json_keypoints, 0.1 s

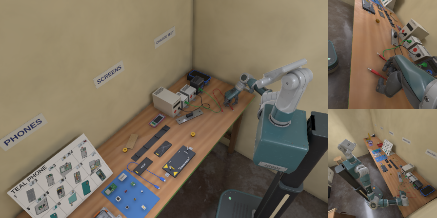R 262 -525 8, -5 8 -100, 81 58 0, 12, tips 18 28 107, 18 66 108, 6 43 74, -10 41 66, -21 39 60. Base. Camera 211 694 1226, 29 -63 -72, -93 -35 -7
{"arm": {"points": [268.2, -534.8, 127.7, 248.8, -534.7, 8.2, 274.8, -516.0, 8.3], "thumb": [17.7, 27.7, 106.8], "index": [17.7, 66.2, 108.0], "middle": [6.5, 43.4, 73.8], "ring": [-9.7, 40.6, 65.7], "little": [-21.1, 38.7, 59.8]}, "base": [0.0, 0.0, 0.000]}

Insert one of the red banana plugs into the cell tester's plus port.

{"arm": {"points": [265.3, -530.6, 114.1, 245.9, -530.6, -5.4, 271.8, -511.8, -5.3], "thumb": [17.7, 28.3, 106.3], "index": [17.7, 66.3, 107.9], "middle": [6.4, 43.6, 73.2], "ring": [-9.8, 40.8, 65.4], "little": [-21.2, 39.1, 59.4]}, "base": [0.1, 0.0, 0.000]}
